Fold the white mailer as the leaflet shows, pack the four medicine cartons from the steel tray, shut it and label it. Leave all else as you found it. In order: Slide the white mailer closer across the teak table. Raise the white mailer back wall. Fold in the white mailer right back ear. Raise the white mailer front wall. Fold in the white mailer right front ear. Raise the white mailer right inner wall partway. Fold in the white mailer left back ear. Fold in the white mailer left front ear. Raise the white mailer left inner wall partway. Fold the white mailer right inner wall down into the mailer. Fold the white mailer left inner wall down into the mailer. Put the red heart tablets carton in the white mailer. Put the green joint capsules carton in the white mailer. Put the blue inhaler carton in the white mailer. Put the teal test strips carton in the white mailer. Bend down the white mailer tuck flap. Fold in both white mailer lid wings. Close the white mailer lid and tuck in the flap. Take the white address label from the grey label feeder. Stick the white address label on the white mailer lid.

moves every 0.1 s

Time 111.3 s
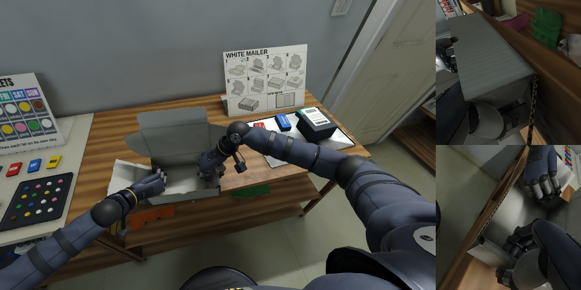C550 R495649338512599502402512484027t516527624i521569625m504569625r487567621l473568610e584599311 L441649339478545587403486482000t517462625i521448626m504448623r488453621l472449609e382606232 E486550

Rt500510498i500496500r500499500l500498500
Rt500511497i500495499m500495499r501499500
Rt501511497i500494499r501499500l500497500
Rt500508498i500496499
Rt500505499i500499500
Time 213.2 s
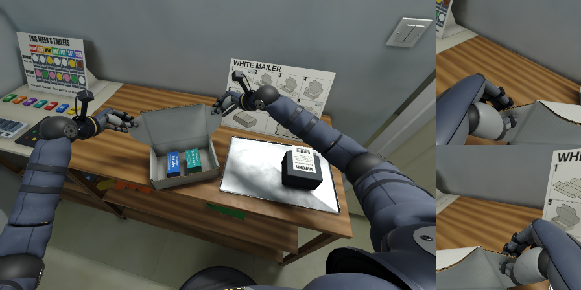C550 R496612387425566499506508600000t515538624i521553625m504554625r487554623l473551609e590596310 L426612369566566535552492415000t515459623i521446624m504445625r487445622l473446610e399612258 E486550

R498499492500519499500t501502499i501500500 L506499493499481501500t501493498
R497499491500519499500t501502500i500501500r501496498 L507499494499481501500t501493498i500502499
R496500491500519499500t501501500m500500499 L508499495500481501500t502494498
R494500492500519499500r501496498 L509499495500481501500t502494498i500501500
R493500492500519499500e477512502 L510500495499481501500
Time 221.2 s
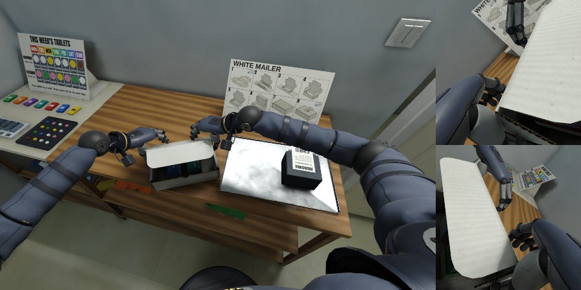C550 R486627361478597511413476543068t515506624i521590626m504587625r487588622l473588610e591588315 L442634358515597520442525422068t515494624i521408625m504413625r487413622l472410609e386599260 E486550

Rt501509500i500497500m500498500l499498500 Li500502500
Rt502511500i500496500m500497500l499499499 Li500502500
Rt501509500 Li500502500
Rt501505500m500498500r500498500l500501498 Li500502500
Rt500502500
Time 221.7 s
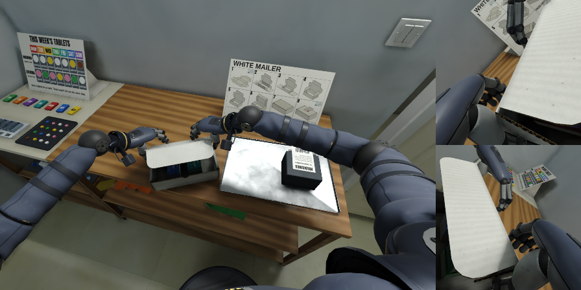C550 R486627361478597511413476543061t515511624i521590625m504584625r488583622l473583611e591588315 L442634358514597519442524422068t515494624i521409625m504413625r487413622l472411609e386598260 E486550

R501499501500501500500t500501500i500498500l499503499 Li500502500
R511489501500507500500t500501500i500499500m500501500r500501500l500498501 Lt501502501
R520477501499514499500t501500500i500501500r500502500l500500501 Li500503500
R517466496499518498500t501498500i500504500m500503500r500504500l501498501
R508462491499518498500t500493500i500504500m500506500r500507500l500504499
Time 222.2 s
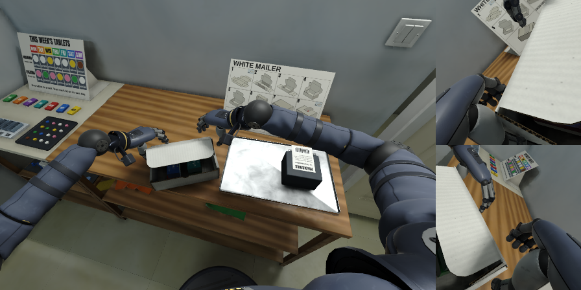C550 R493616360482597515424477561064t516509624i521592625m504586625r488586622l473584611e596586313 L442634358514597519442524422068t515494625i521410625m504413625r487413622l472411609e386598260 E486550

R503471490498518498500i500501500l500505499e495493507 Lt500498500i500503500m500501500r500505500l500505500
R501484491496518497500t500497500i500496500m500501500r500502500 Lt500493500i500505500m500502500l500505500
R498493493495517496500m500499500l499505499 Ll500503500
R496499494493517496500t500501500 Lt500493500i500506501m500502500r500502500l499500498
R494501495491516495500l500502499 Lt500493500m500502500r500502500
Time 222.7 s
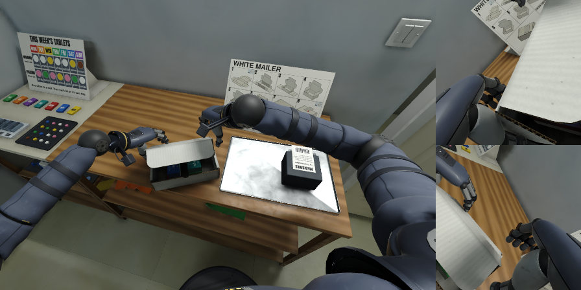C550 R493609354492599510448488584068t515505624i521589625m504589625r488589622l472589609e589586317 L442634358514597519442524422065t516493624i521410625m504415625r487418622l473418611e387598260 E486550

R492502495490515495500t500503500i500497500m500497500r500497500l500499500 Lt500494500i500505500
R490502495490515495500t500507500i500496500m500498500 Lt499496500
R488502494490514495500t500502500i500498500m500498500 Lt499497500i500504500m500499500
R484503494489513495500t500509500i500495500m500497500 Lt499498500
R481504495490512495500t500498500i500501500m500499500 Lt500498500i500503500
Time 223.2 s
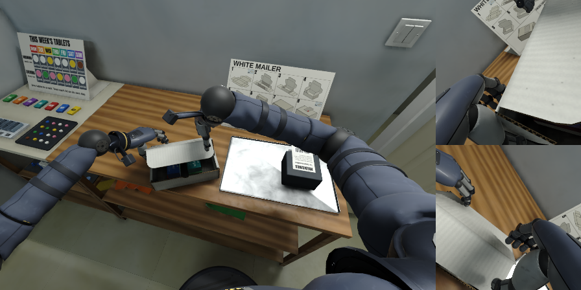C550 R487610349501600491472509596057t515512625i521584625m504585625r488586622l472588609e572587324 L442634358515597519442524422065t515493624i520410625m504416625r487419622l472416609e386598260 E486550

R476506494494507496500i500501500
R470507494497503498500 L500511500t500499500
R462510493
R459512492e463502501
R473509495e478500500 Li501502501
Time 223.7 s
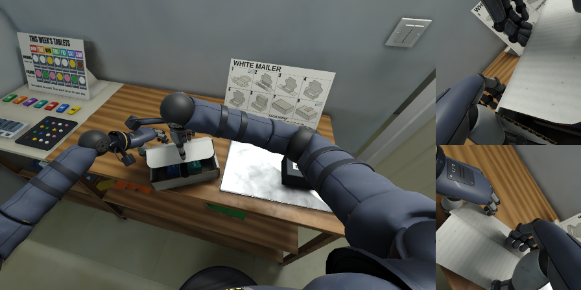C550 R469614345504599486477514596063t515508625i521586625m504586625r488586622l472588609e552588326 L443634358515597519442524422065t515493624i520410625m504415625r487419622l472416609e387598260 E486550

hold
R500501501
hold
hold
hold
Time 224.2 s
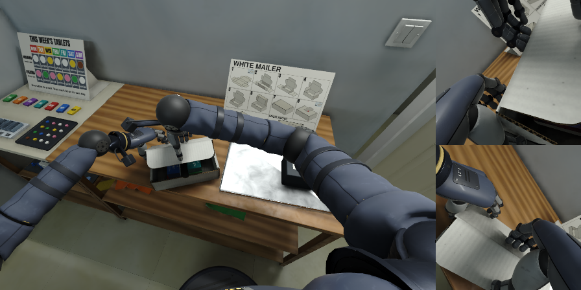C550 R468615344503599487477514596063t515508625i521586625m504586625r488586622l472588609e550588326 L443634358515597519442524422066t516493624i521410625m504415625r487419622l472416609e387598260 E486550

R500502502
R500503503
hold
hold
hold
R500502502507500502500t500501500i500499500r500494500l500494500
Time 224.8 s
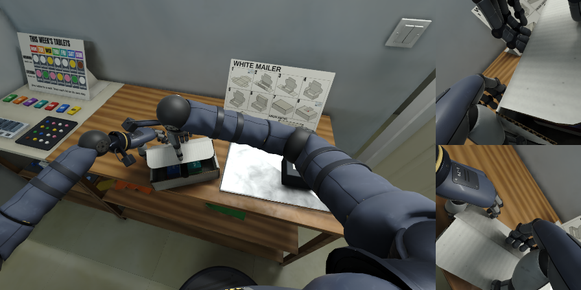C550 R468615345503599487477514596063t515508625i521586625m504586625r488586622l472588609e550588326 L443634358515597519442524422066t515493624i521410625m504415625r487419622l472416609e387598260 E486550

R500504503514500503500t500508500i500496500m500498500
R500507500517500504500t500509500i500495500m500498500
R500509498518500505500t500510500i500495500m500497500l500499500
R501512497518500505500t500510499i500495500m500496500r500497500l500498500
R501514497518500504500t500506500m500496500r500496500l500496500
